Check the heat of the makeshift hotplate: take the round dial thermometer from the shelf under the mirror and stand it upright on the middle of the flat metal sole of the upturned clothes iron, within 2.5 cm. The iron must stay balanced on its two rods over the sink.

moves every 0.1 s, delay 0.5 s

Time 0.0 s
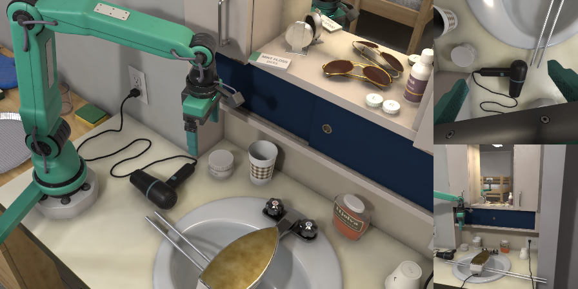C543 R489690452500600500462500407110

hold
R501498499500500499500
R502494497500499498500
R504486493499498496500
R507477489499498493500
R512466485498497489500
R517456484497496486500
R522448485496495484500
R526443487495495482500
R529440490495496481500
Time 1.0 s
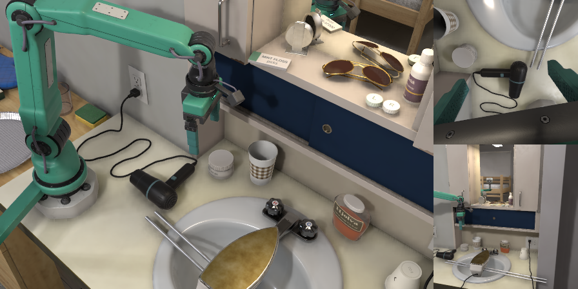C543 R489688452502600500463500407110

R530439493495496481500
R530441495495495482500
R528444497495495482500
R525449499495495484500
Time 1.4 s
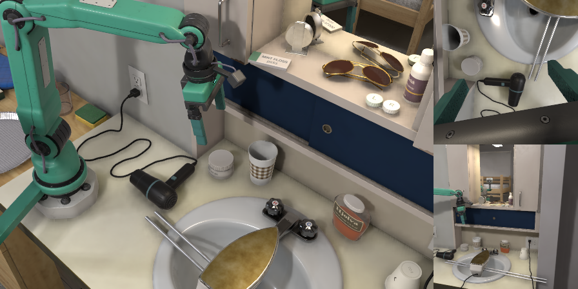C543 R495674447517599497468502405110

R522455501495495485500
R518463502496495488500
R514471503496496490500
R510479504497497493500
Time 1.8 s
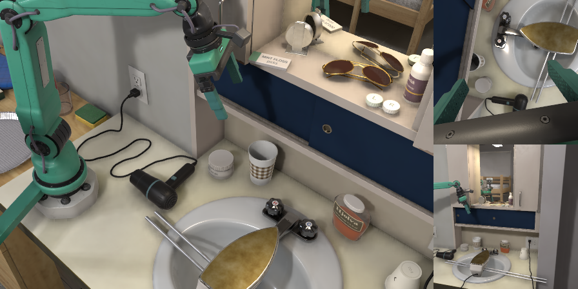C543 R505653444538592492473503404110

R507486503498498495500
R504492502
hold
hold
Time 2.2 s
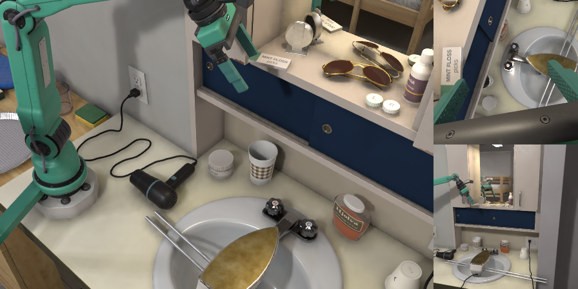C543 R513637443554583490480501402110

hold
R504502501
R508504502501500500500
R517509504502501499500
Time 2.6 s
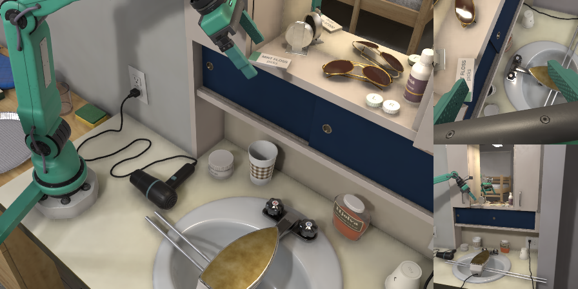C543 R516631444560579489483500402110

R525512505
R532516507503502498500
R535517508503502498500
R535519511503501497500
R535518513503500497500
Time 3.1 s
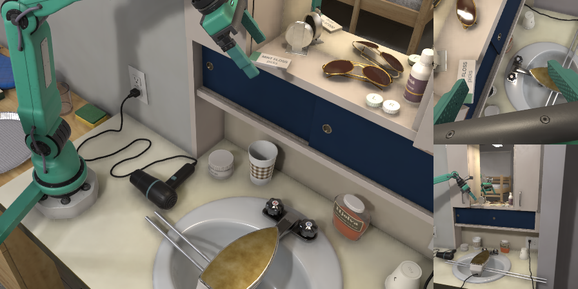C543 R517631445560579489483500402110

R531517516502499496500
R527516518501498496500
R521513519500497495500
R516511519500496495500
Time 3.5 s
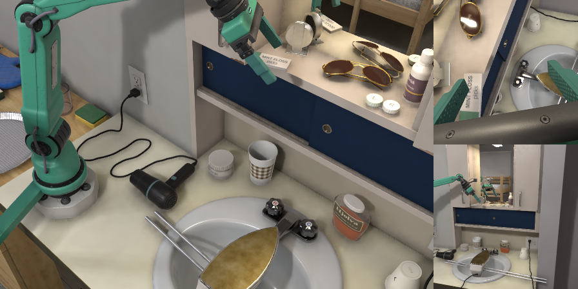C543 R526636447562578491481504402110

R511507515
R507505511500498497500
hold
hold
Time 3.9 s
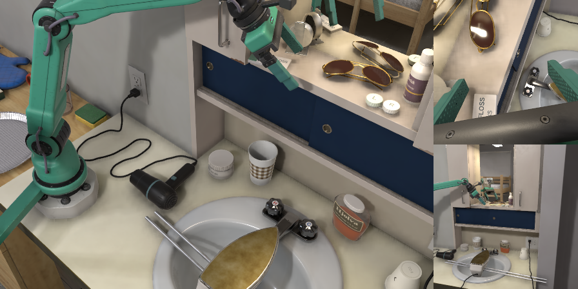C543 R538642451565576493482507402110

R500500501500499500500
hold
hold
R500500500500500500500
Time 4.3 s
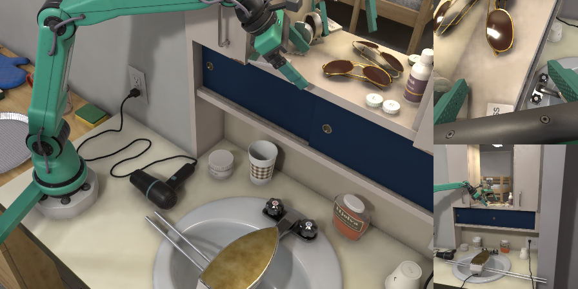C543 R542645457569573496486508401110

R501501500
R501502500
R500504500
R500504500
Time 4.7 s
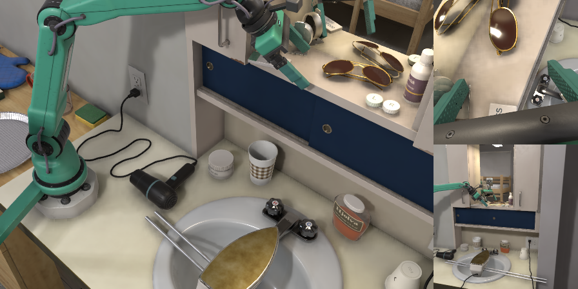C543 R543646457569572496486507401110

R500503500
R500503500
R500504500
R500500500
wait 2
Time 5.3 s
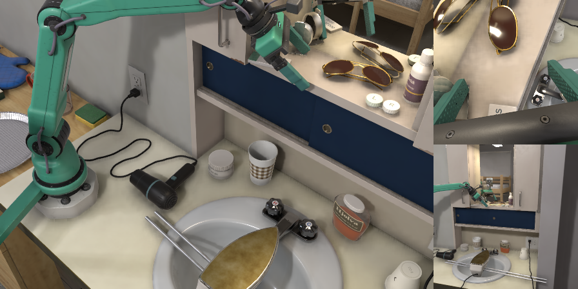C543 R543647457569572496486507401110

hold
hold
hold
R500501499
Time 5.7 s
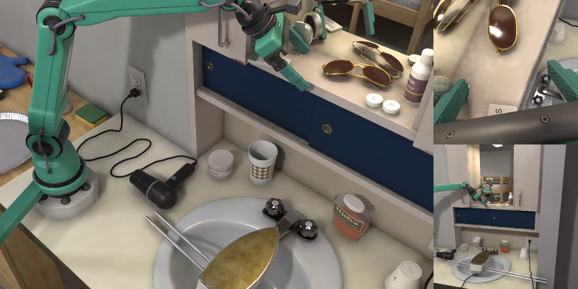C543 R543647458569572496486508401110

hold
R500502498
R501502495
R502501491500501500500
R503502486500502501500
R504501481500503501500
R503501478500504500500
R502501475499504500500
R499500474499504500500
R497500475500504500500
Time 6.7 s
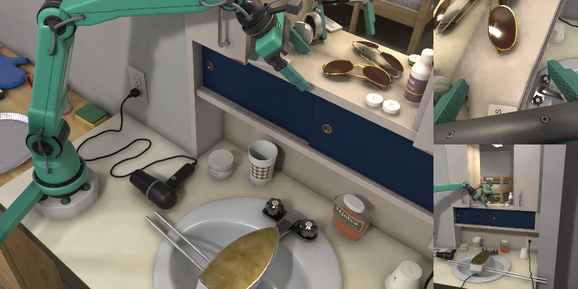C543 R543647457569572496486508401110

R495500476500505500500
R494500479500504500500
R494500483500503500500
R495500488500502500500
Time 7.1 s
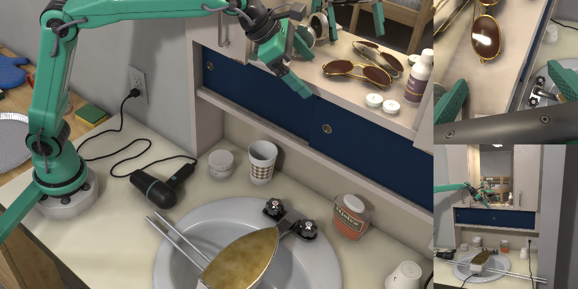C543 R544647451569572493482508402110

R496500492
R498500495500501500500
hold
hold
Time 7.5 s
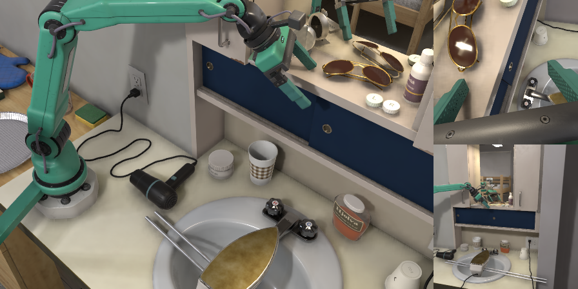C543 R543647443568572489477507403110

hold
R500497500
R500495501
R500495504500500499500
